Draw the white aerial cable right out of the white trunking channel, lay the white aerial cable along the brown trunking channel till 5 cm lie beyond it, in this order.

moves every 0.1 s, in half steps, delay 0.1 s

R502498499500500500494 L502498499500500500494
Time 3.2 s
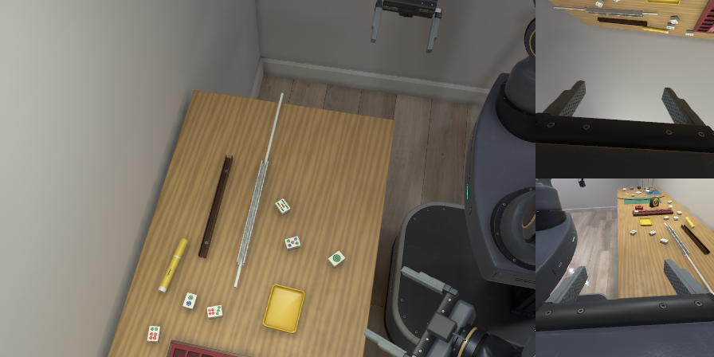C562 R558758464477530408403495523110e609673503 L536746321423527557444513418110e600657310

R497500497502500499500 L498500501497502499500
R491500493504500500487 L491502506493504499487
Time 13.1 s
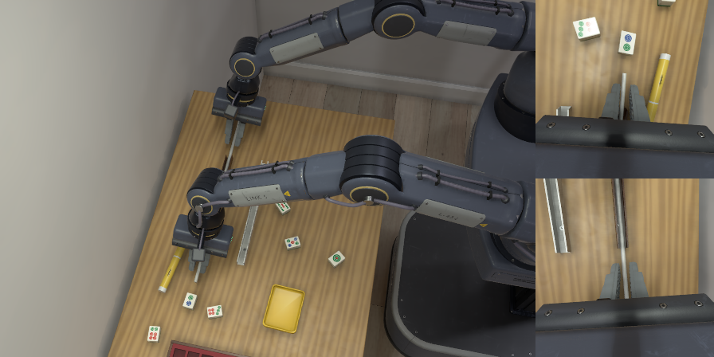C562 R466794430478593470403484520013e550708449 L450794354478593470403484520013e532705362

R533416495 L532414494
R536424494 L536424494
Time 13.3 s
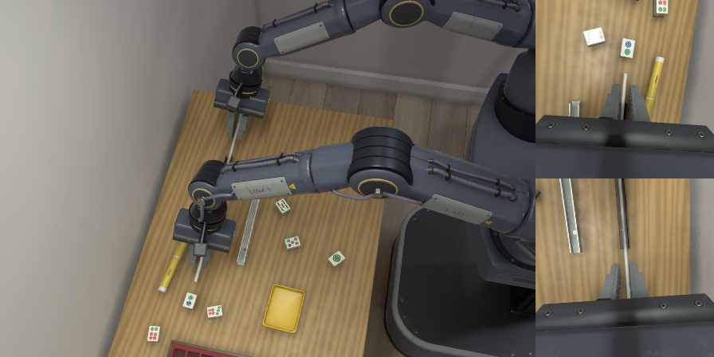C562 R468787430478593470403484520013e553699449 L452787354478593470403484520013e535697361

R532440494 L532440494
R522466495500500500500 L522464495
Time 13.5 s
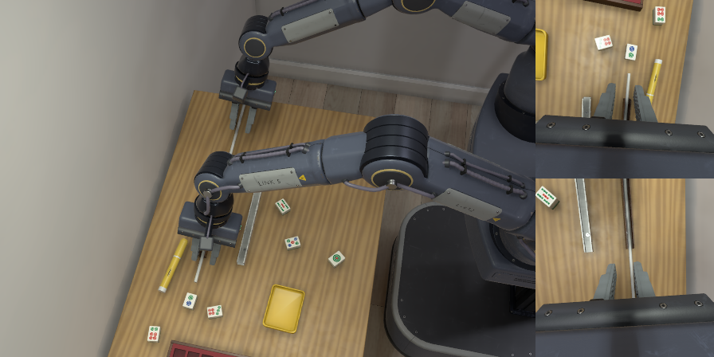C562 R472779429478593470403483520042e556692449 L456779353478593470403484520042e538690360

R511484500 L510484498
R504496500
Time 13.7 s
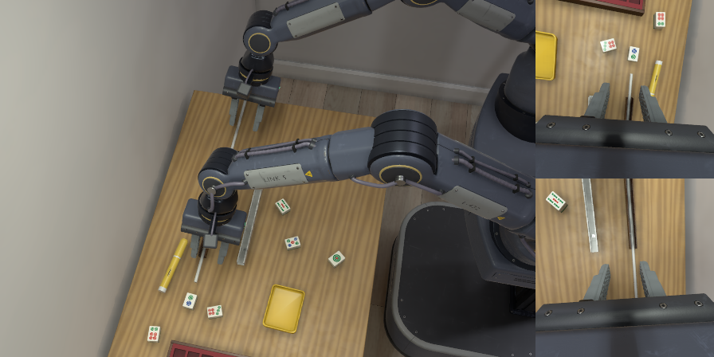C562 R473778429478593470403483520042e557690449 L457778353478593470403484520042e539688360

hold
hold
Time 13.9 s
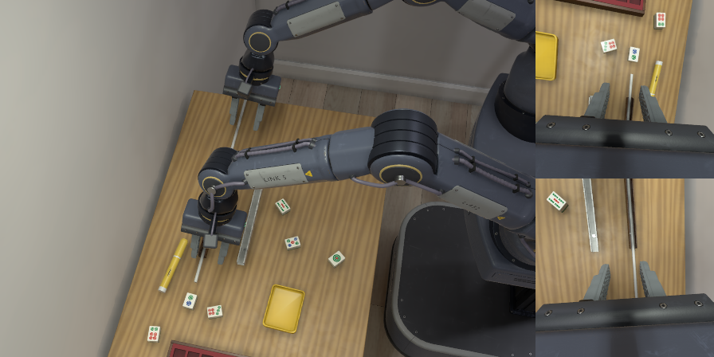C562 R473779429478593470403484520042e557690449 L457779353479593470403484520042e539688360

hold
hold
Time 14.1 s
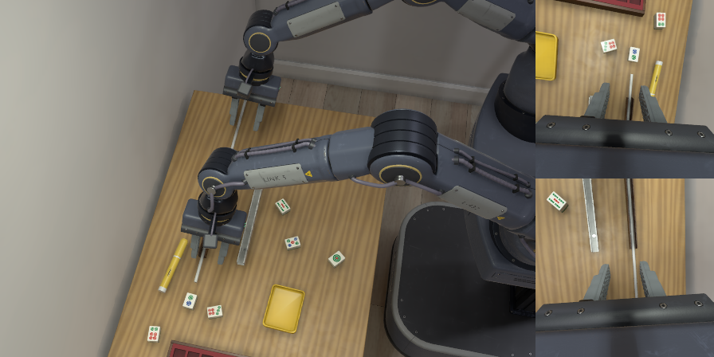C562 R473779429478593470403484520042e557690449 L457779353479593470403484520042e539688360

L503498501
hold
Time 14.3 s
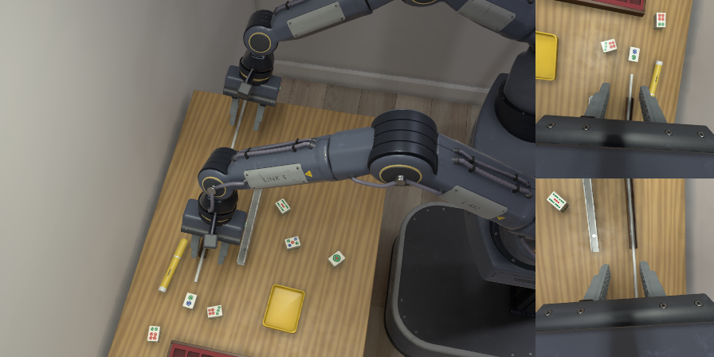C562 R473779429478593470403484520042e557690449 L457779353479593470403484520042e539688360

hold
hold
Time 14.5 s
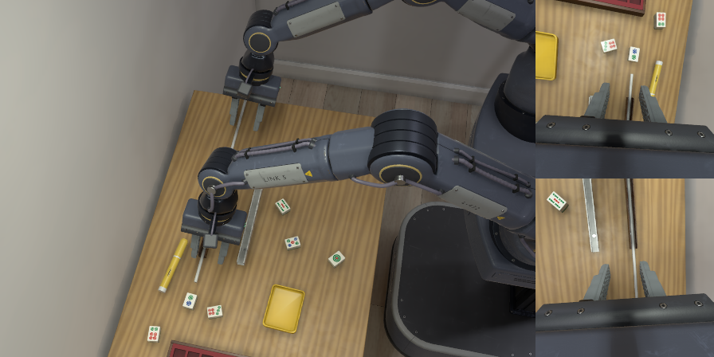C562 R473779429478593470403484520042e557690449 L457779353479593470403484520042e539688360

hold
hold
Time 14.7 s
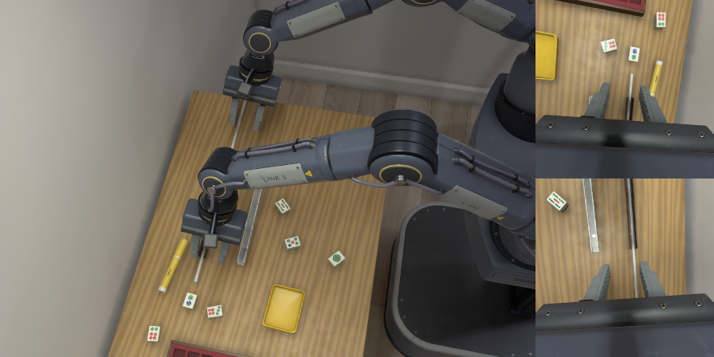C562 R473779429478593470403484520042e557690449 L457779353479593470403484520042e539688360

done
